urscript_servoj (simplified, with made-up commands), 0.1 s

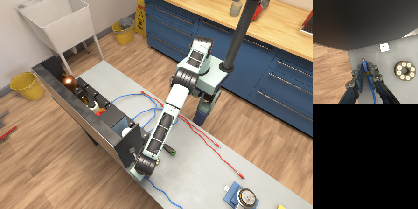R joints -21 70 -11 50 -4 64 107, 676 118 25, 1 -26 -97, -100 -3 0, 13. Torso joints 431. Base. Camera 791 365 976, -42 -39 -82, -66 75 -2
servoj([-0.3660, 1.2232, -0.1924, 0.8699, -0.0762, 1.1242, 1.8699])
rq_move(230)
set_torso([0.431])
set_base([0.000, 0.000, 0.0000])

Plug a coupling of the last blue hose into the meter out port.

servoj([-0.3739, 1.1785, -0.1953, 0.9076, -0.0767, 1.1312, 1.8683])
rq_move(255)
